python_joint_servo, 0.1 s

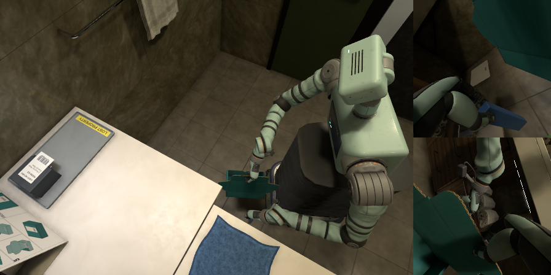R joints 44 17 -55 101 47 -70 -6, 422 88 625, 33 0 -94, 0 100 0, 0, tips 12 35 104, 17 44 105, 4 45 104. L joints -3 20 -14 101 16 -49 29, 382 243 475, -2 0 -100, -100 9 2, 10, tips 13 -27 105, 17 -49 105, 4 -49 105. Torso joints 127. Base. Camera 561 510 1757, 6 -49 -87, -100 -9 -2
right.servo_j([0.771, 0.293, -0.965, 1.769, 0.827, -1.222, -0.105])
right.gripper.move(0.000)
right.move_thumb(0.012, 0.035, 0.104)
right.move_index(0.017, 0.044, 0.105)
right.move_middle(0.004, 0.045, 0.104)
left.servo_j([-0.046, 0.342, -0.249, 1.758, 0.284, -0.847, 0.513])
left.gripper.move(0.010)
left.move_thumb(0.013, -0.027, 0.105)
left.move_index(0.017, -0.049, 0.105)
left.move_middle(0.004, -0.049, 0.105)
torso.move(0.127)
base.move(0.000, 0.000, 0.000)

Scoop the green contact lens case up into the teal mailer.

right.servo_j([0.793, 0.300, -0.957, 1.834, 0.816, -1.284, -0.058])
right.move_thumb(0.015, 0.061, 0.090)
right.move_index(0.016, 0.026, 0.097)
right.move_middle(0.004, 0.038, 0.101)
left.servo_j([-0.053, 0.339, -0.229, 1.821, 0.285, -0.867, 0.508])
left.gripper.move(0.000)
left.move_thumb(0.015, -0.045, 0.098)
left.move_index(0.017, -0.037, 0.101)
left.move_middle(0.004, -0.044, 0.103)
torso.move(0.102)
